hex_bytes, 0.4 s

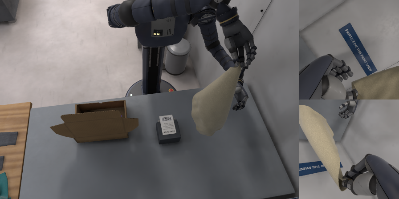R 305 546 443, 12 26 -96, 66 70 28, 0, tips 19 44 125, 22 55 127, 7 44 124, -13 47 122, -27 49 109. L 436 928 520, -76 -16 -63, -64 0 77, 31, tips 15 -24 124, 21 -70 126, 4 -70 125, -12 -71 121, -27 -72 110. Base. Camera 1196, 2 87 49, 100 -3 0

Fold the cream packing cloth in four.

7166E875F8D26A153BFFF8008008008008008008008008008008008008008008007747DD7B97FA91C815ADD800800800800800800800800800800800800800800800800800800
